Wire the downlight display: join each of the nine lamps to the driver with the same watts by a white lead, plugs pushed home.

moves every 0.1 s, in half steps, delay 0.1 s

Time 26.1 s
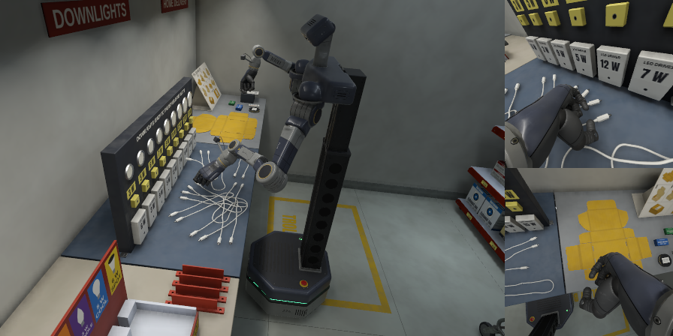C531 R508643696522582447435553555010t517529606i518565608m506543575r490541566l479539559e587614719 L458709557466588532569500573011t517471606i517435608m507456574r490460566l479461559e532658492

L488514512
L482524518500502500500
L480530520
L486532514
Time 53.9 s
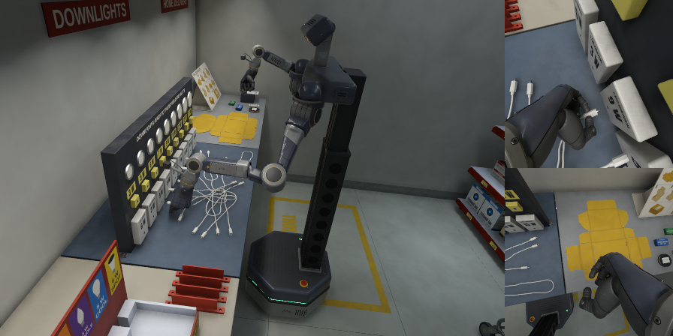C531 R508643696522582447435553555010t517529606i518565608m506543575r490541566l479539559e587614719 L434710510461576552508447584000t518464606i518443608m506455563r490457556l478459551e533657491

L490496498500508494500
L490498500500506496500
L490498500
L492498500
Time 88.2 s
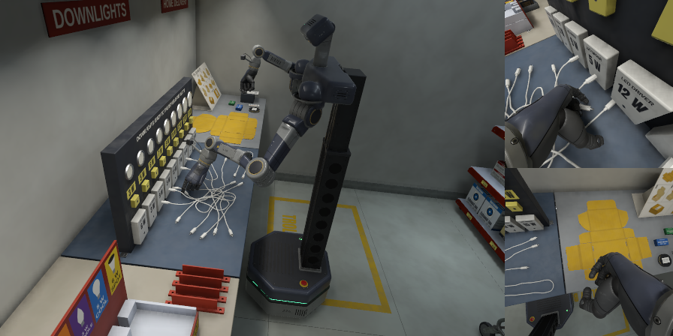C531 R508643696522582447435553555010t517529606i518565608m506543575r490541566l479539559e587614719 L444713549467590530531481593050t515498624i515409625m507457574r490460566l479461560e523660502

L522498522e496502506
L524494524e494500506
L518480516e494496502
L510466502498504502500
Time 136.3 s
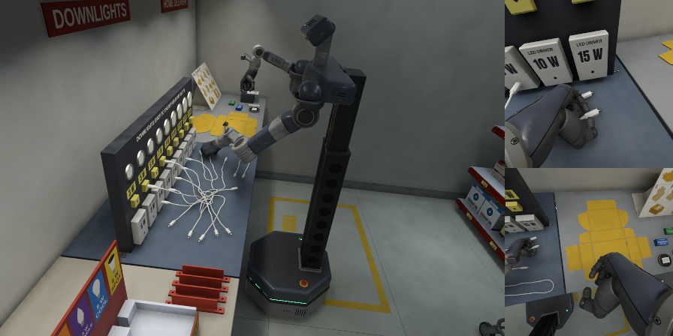C531 R508643696522582447435553555010t517529606i518565608m506543575r490541566l479539559e587614719 L458719642495588547599500511002t518466607i519442608m507456574r490460566l479461559e507660547

L502498498t503476483i505523482
L502484498m500500497r500500497l501500497
L502468496t503477485i505523484m500500497r500500497
L500448490500496500500t502481489i504520488m500500497r500500497l501499498
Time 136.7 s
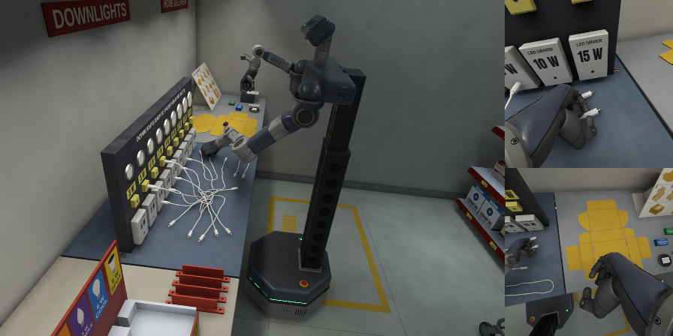C531 R508643696522582447435553555010t517529606i518565608m506543575r490541566l479539559e587614719 L458718642495588546599500511000t518464605i519443607m507456570r490460562l479461556e506659546

L500436482500490496500t501485492i503517490m500500497r500500497l500500498e488484486
L499440468502482492500t501489494i502513493m500500497r500500497l500500498e488486484
L497452456502474490500t502488493i503514491m500500497l500500498e494492482
L497462446502468488500t503485490i502516489m500500497r500499498l500499498e500500482
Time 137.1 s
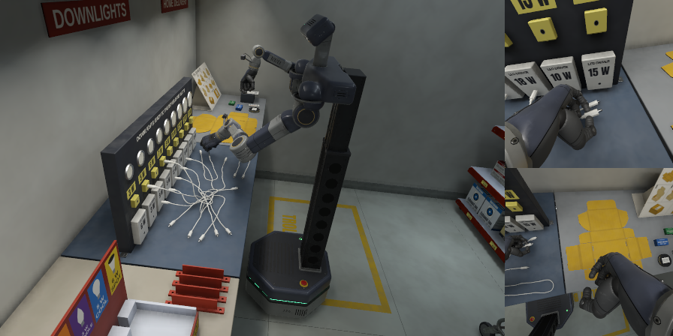C531 R508643696522582447435553555010t517529606i518565608m506543575r490541566l479539559e587614719 L457706637493588547598496522000t517464606i521443608m507456566r491460559l479460553e505657542

L497468442504466486500t503482488i502518487m500500497e502502482
L497470442506464486500t503479487i505520486m500499498l500499499e502504482
L495470442506464486500t503477484i505522483r499499499l500499499e502502484
L495470442506464486500t504475482i506524481e502502484
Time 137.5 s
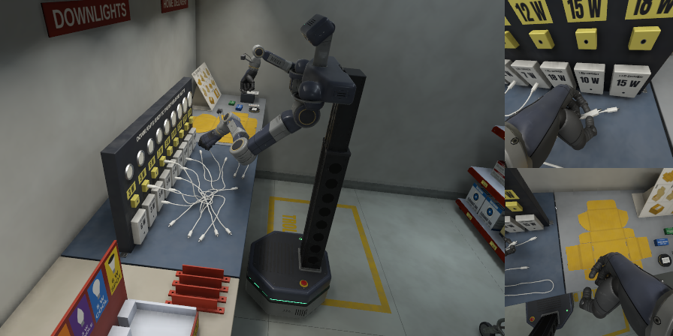C531 R508643696522582447435553555010t517529606i518565608m506543575r490541566l479539559e587614719 L456699625490587548588485546000t518464606i519443608m507455563r491459557l478459552e505658537

L495468442506466488500r499499499e504502484
L497470442508466488500r500498499e504504482
L497470442510464488500e504504482
L495470442510464490500t503477484i506523482e506504484
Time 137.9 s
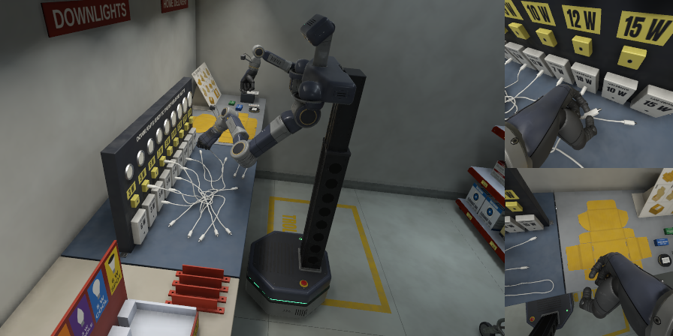C531 R508643696522582447435553555010t517529606i518565608m506543575r490541566l479539559e587615719 L454692613485586550571474566000t518464605i519443607m507455563r490458556l478458551e507659533

L495470442510466490500e506502484
L495470442510466490500t503480487i505520485m500500499r500499499l500499499e506502484
L495470442510464492500t502484491i504517489m500499498r500499498e506504486
L497470444512464494500t501488494i503513492e506504486
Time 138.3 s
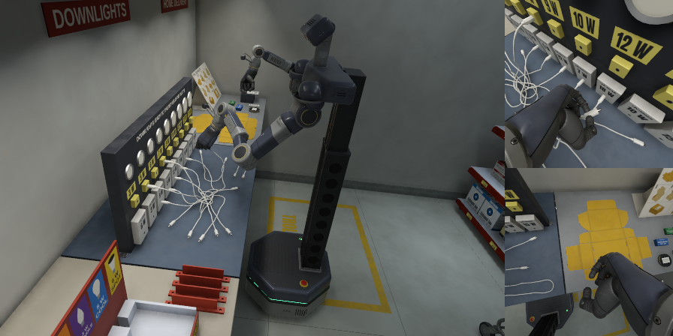C531 R508643696522582447435553555010t517529606i518565608m506543575r490541566l479539559e587614719 L453685601478583551549464579000t518464606i519443607m507455562r490457555l478458550e508660529

L497470442512466494500t501490494i503512493
L495470442514466494500t501489494m500501501r500500501
L493470444514466494500
L489474448512468496500
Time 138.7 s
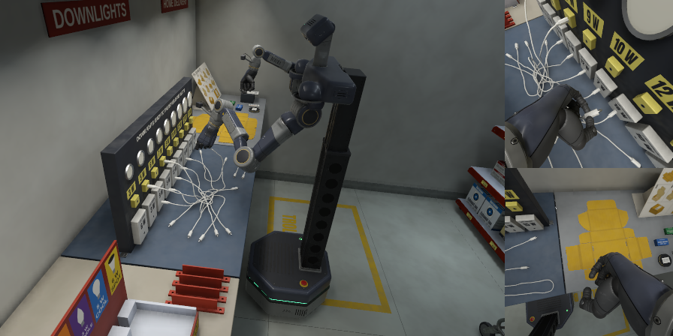C531 R508643696522582447435553555010t517529606i518565608m506543575r490541566l479539559e587614719 L451679589468579552525454585001t518465606i518444608m507455562r490457555l478457550e510661526

L485476454510472498500
L472486470508480498500e490488494
L462494483504488500500
L466498493
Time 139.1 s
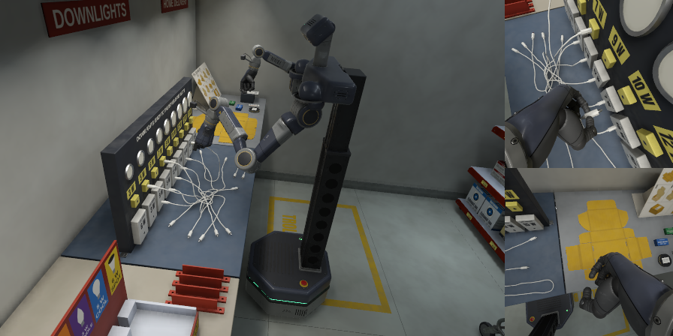C531 R508643696522582447435553555010t517529606i518565608m506543575r490541566l479539559e587614719 L445675581460576551509447585001t518465606i519444608m507455562r490457555l478457550e509659525

L476500498
hold
L500500498
hold
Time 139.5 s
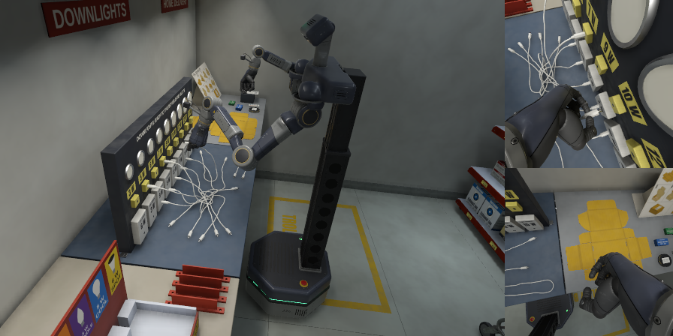C531 R508643696522582447435553555010t517529606i518565608m506543575r490541566l479539559e587614719 L441675580459576551508447585001t518465606i519444608m507455562r490457555l478457550e508658526

hold
hold
hold
L492498498500502498500
L482498498500504496500
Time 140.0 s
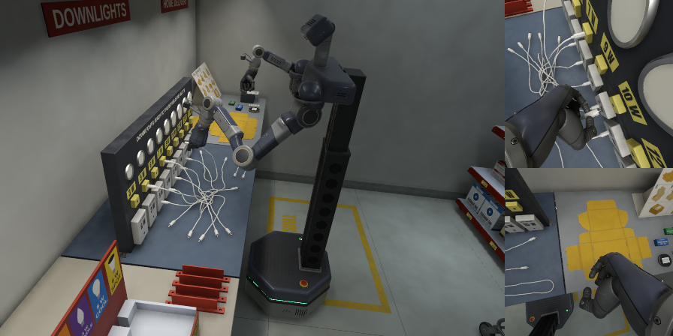C531 R508643696522582447435553555010t517529606i518565608m506543575r490541566l479539559e587614719 L440675580460576551508448585001t518465606i519444608m507455562r490456555l478457550e507658526

L478496498500506496500
L478496498500504496500
L482498496500502498500
L488498498
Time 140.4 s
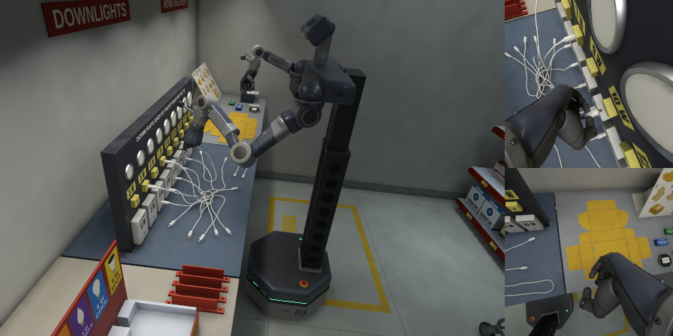C531 R508643696522582447435553555010t517529606i518565608m506543575r490541566l479539559e587614719 L435675580463577552509448585001t518465606i519444608m507455562r490456555l478457550e505655527

L494498498
L496498498
L496496498
L496496500
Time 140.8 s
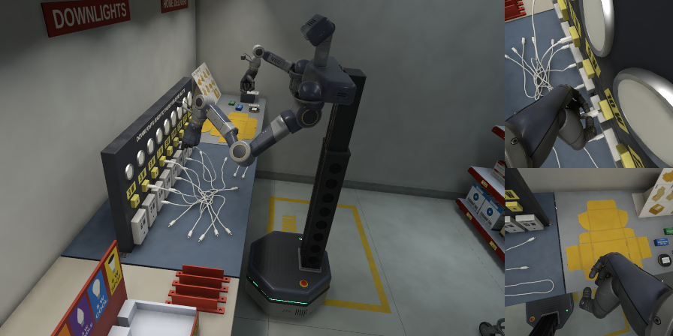C531 R508643696522582447435553555010t517529606i518565608m506543575r490541566l479539559e587614719 L434675580463577552509447585001t518465606i519443608m507455562r490457555l478457550e504654527

L494498498t502486492i503515490l500501501
L494498496t503483490i504517488
L496498498t503481489i504519486
L494500500t504478487i505521484
